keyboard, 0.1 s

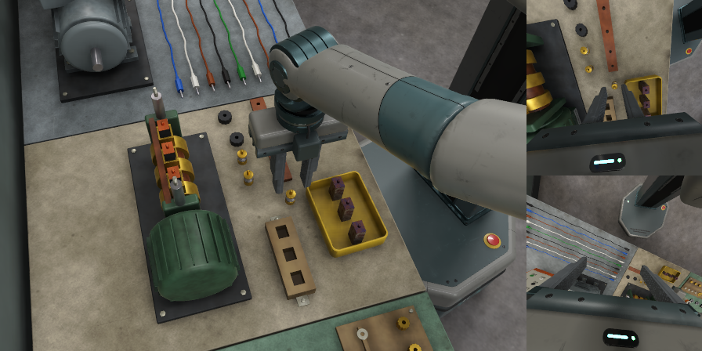R 59 364 835, 0 100 0, 52 0 -85, 128. L 57 699 430, 0 100 0, 96 0 27, 35. Camera 763, 1 85 53, 100 -2 0

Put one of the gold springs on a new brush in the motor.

L> d1 s1 x4
